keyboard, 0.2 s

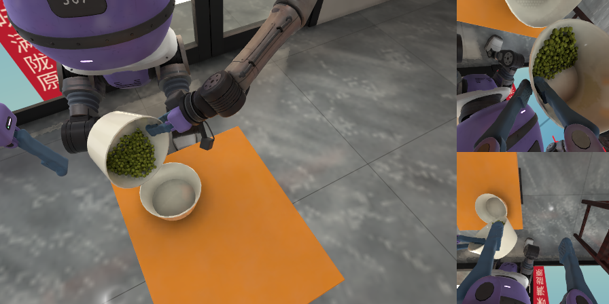R -306 385 213, 0 100 0, -98 0 -21, 100. L -167 548 426, -78 62 9, -29 -23 -93, 5. Camera 1159, 1 84 55, 100 -1 0

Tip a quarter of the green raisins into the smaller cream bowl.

L> x5
